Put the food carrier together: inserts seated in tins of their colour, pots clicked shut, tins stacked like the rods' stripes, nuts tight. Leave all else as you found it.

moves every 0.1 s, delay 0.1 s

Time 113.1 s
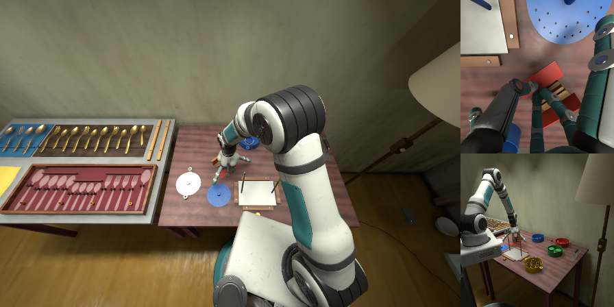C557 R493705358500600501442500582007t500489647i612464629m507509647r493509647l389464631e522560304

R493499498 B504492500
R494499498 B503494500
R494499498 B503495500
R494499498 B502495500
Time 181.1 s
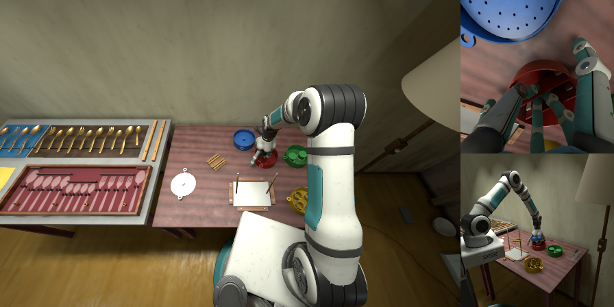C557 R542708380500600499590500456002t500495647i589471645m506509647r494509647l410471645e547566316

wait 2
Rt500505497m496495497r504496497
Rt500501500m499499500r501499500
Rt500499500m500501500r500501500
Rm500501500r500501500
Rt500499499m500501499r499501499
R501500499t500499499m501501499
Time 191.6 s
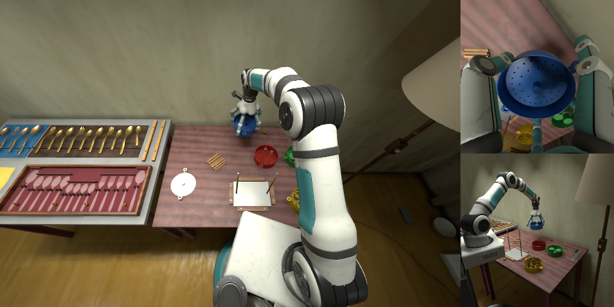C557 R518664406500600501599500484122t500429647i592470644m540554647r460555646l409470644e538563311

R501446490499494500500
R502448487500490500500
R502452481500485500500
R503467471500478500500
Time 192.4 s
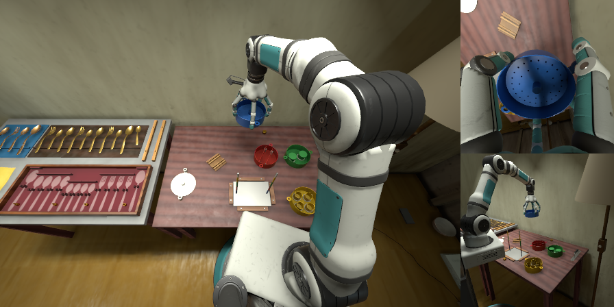C557 R519635386500600501591499541122t500429647i589471645m540554647r460555647l410471645e542543288

R504499460500468500500
R504499459500468500500
R503498459499468500500
R503498457499468500500
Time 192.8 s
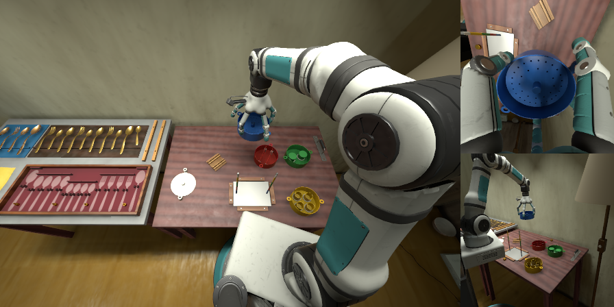C557 R521635369500600501561499580122t500429647i589471645m540554647r460555647l410471645e544537273

R504499455499468500500
R505499451499469500500
R505499449500472500500
R504500447500479500500
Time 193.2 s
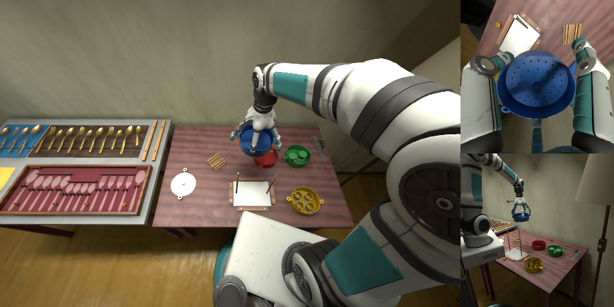C557 R523635348500600500516500599122t500429647i589471645m540554647r460555647l410471645e549533254

R504504448499488500500
R504518458499495500500
R503532471
R502537486
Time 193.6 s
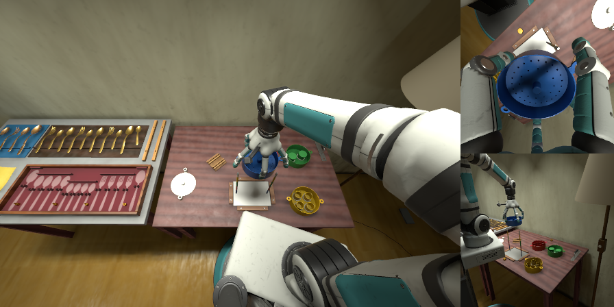C557 R524641329500600501499499600122t500429647i589471645m540554647r460555647l410471645e553532242

R501533496
R501523499
R501513499
R501505499
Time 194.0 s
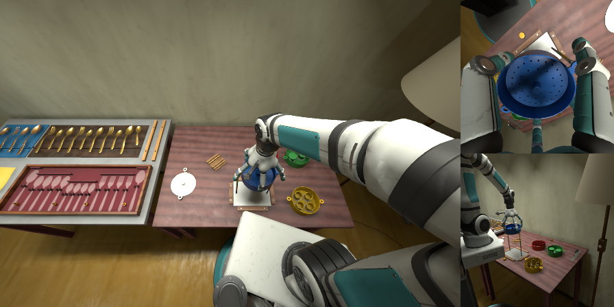C557 R524654326500600500500500600122t500429647i589471645m540554647r460555647l410471645e551532248

R501501499
hold
hold
hold
R500500501
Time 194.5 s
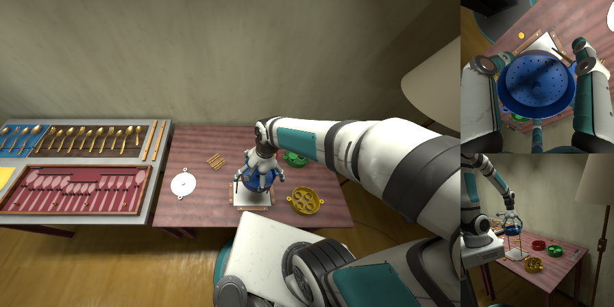C557 R524655326500600500500500600122t500429647i589471645m540554647r460555647l410471645e551532248

R499503502r513479499
R500506502
R501507500
R501506499
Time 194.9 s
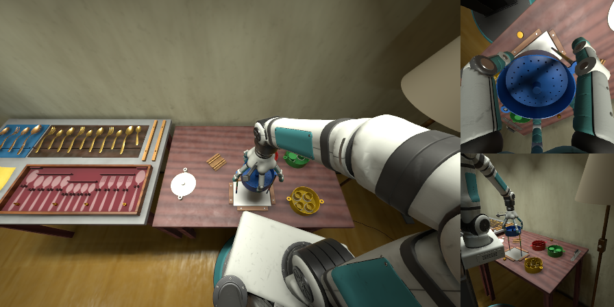C557 R524658327500600500500500600122t500429647i589471645m539554647r459555646l410471645e550532251

R501505499
hold
hold
hold
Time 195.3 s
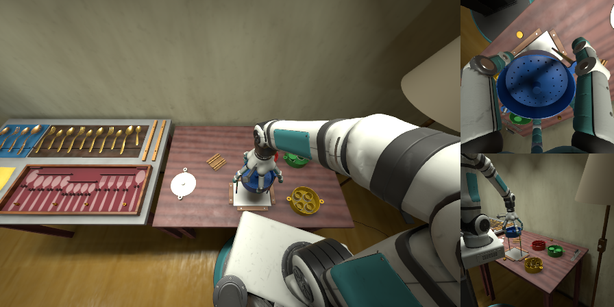C557 R524659327500600500500500600122t500429647i589471645m539554647r459555646l410471645e549532252

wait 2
R500504499
R500510499
R501519499
R501527500
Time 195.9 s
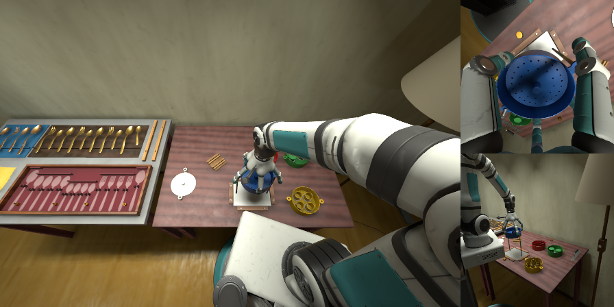C557 R524663327500600500500500600122t500429647i589471645m539554647r459555646l410471645e548533256

R501535500
R501539500
R501540499
R501539499500500500500
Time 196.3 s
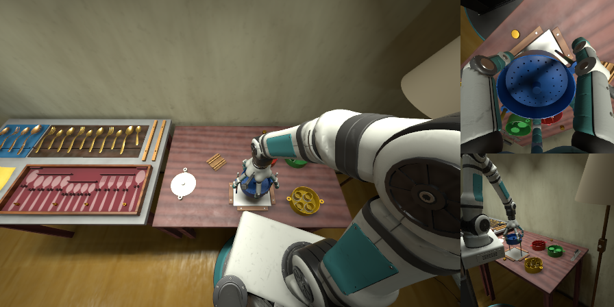C557 R524680327500600500500500600122t500429647i589471645m539554647r459555646l410471645e543536271

R500539499
R500538499
R501531499
R501523499
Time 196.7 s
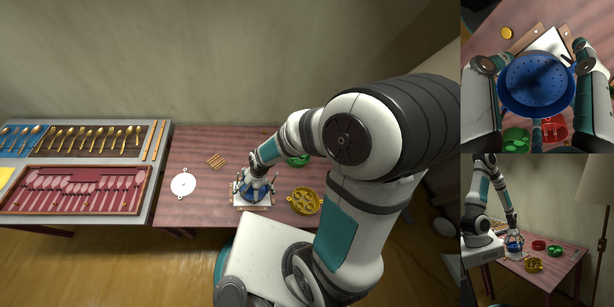C557 R524697327500600499500501600122t500429647i589471645m539554647r459555646l410471645e538543287

R501515499
R500508499
R500502499
hold
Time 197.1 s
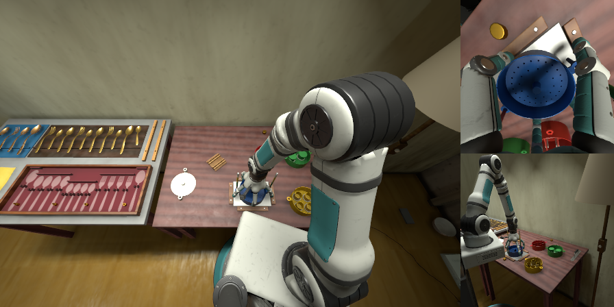C557 R524704327500600500500500600122t500429647i589471645m539554647r459555646l410471645e536546291

R501499499
hold
Rt499520500m490486500r511484500
R501500499t500507500m497495500r504495500
Rt500499500m500501500r500501500
Rm500501500
R500499499m500501500r499500500
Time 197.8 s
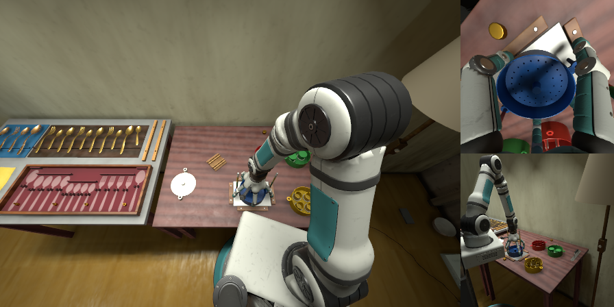C557 R524704327500600500500500600125t500427647i589471645m540555647r459556646l410471645e536546292

R500494499t500500501m500501500r499500500
R501487499t500498500m502502500r498502500
R501476499t500494500i508498496m505506500r496507500l492498496
R500466499t500493499i513496492m505507500l487496492
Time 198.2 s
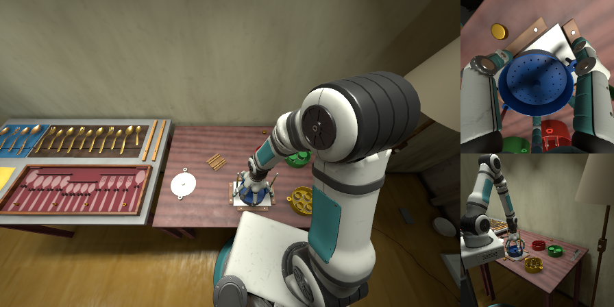C557 R524700327500600500500500600129t500425647i589471645m541557647r457557646l410471645e538543286

R500457499t500496500i516495489l487496492
R501450499i515495490l487496491
R501446499t500502500i512496491l490497493
R500446499l492497494
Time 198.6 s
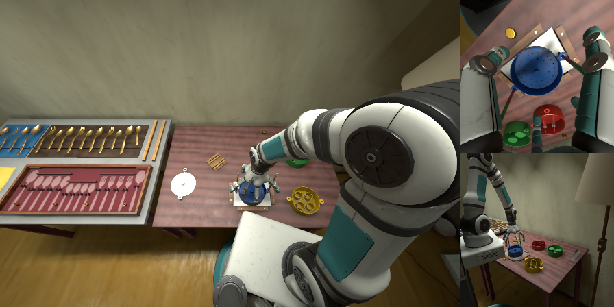C557 R524680327500600500500500600142t500420647i607465634m546563647r454563646l395466635e545535266

R500446499t500502500i504499497l494498495
R501446500
R502446503499502500500
R504449508499504500500
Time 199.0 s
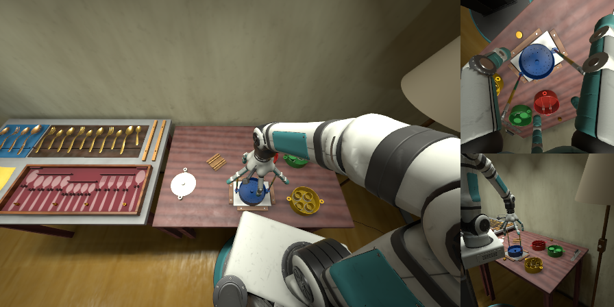C557 R524656327500600500500500600140t500422647i612464630m546563647r454563646l388463630e551532248

R511465522500510500500i501499499
R517482536500516500500
R520494543500518500500
R521499544500518499500i501500499
